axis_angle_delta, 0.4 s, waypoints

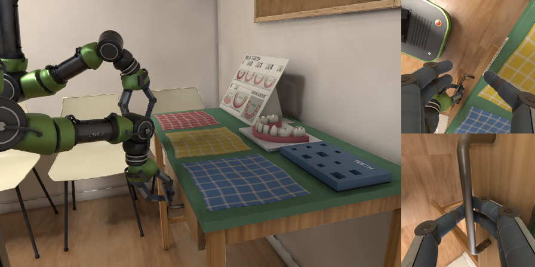R 438 -34 690, 57 -1 -82, 82 -1 57, 0, tips 0 -4 144, 12 3 145, -12 4 145. L 395 155 902, 0 0 -100, 94 34 0, 44, tips 0 31 145, 12 -30 146, -12 -30 147. Base. Camera 313 -864 1147, 26 92 -30, 96 -28 -4

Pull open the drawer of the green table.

right position: -0.8 0.0 0.2; rotation: 0.10 -0.98 0.20 0.8; gripper: 0.1; thumb: 0.0 1.7 -1.0; index: 0.0 -1.5 -0.8; middle: 0.0 -1.2 -0.7
left position: -0.1 -0.1 0.0; thumb: 0.0 0.0 0.0; index: 0.0 0.0 0.0; middle: 0.0 0.0 0.0
base: 0.0 0.0 0.0
